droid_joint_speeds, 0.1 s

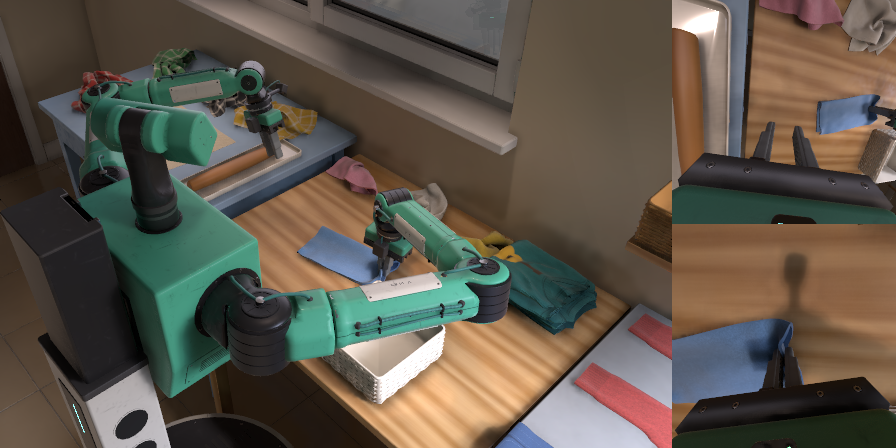R joints 87 28 -99 98 -92 76 -120, 572 -68 17, -1 8 -100, 17 -98 -8, 4. L joints 92 66 -82 107 102 -86 41, 557 327 184, 8 -26 -96, -3 -96 26, 26. Torso joints 514. Base. Camera -336 -861 1114, 54 57 -62, 73 -69 0

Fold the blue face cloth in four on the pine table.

[0.00, 0.00, 0.00, 0.00, 0.00, 0.00, 0.00, 1.00, 0.00, 0.00, 0.00, 0.00, 0.00, 0.00, 0.00, 0.76, 0.000, 0.000, 0.000, 0.00]
